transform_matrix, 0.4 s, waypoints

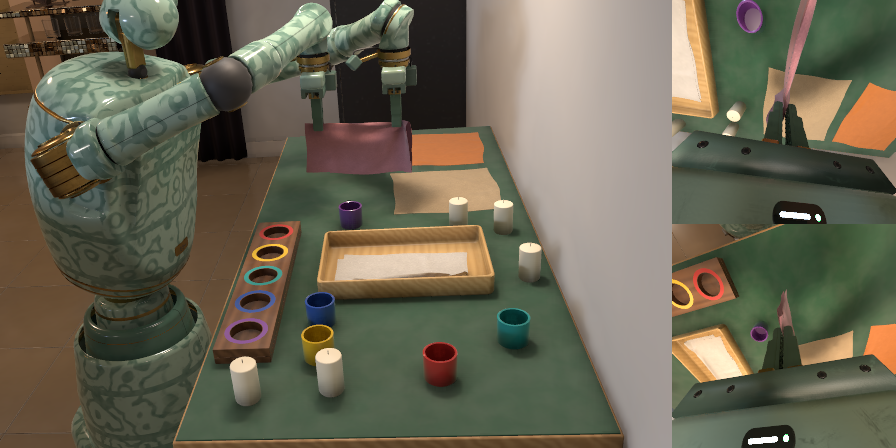R 458 156 1000, -1 -1 -100, -18 98 -1, 2. L 624 187 1002, 0 0 -100, -16 99 0, 6. Base. Camera 927 -1220 1467, -28 85 -44, 96 27 -8
right matrix: -0.983 -0.181 -0.011 0.458 -0.181 0.983 -0.009 0.156 0.012 -0.007 -1.000 1.000; gripper: 0.002
left matrix: -0.987 -0.162 0.003 0.624 -0.162 0.987 0.001 0.187 -0.003 0.000 -1.000 1.002; gripper: 0.006
base: 0.000 0.000 0.000

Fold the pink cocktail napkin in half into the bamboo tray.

right matrix: -0.983 -0.181 -0.011 0.458 -0.181 0.983 -0.009 0.156 0.012 -0.007 -1.000 1.001
left matrix: -0.987 -0.161 0.003 0.624 -0.161 0.987 0.000 0.187 -0.003 0.000 -1.000 1.002; gripper: 0.000
base: 0.035 -0.055 0.009
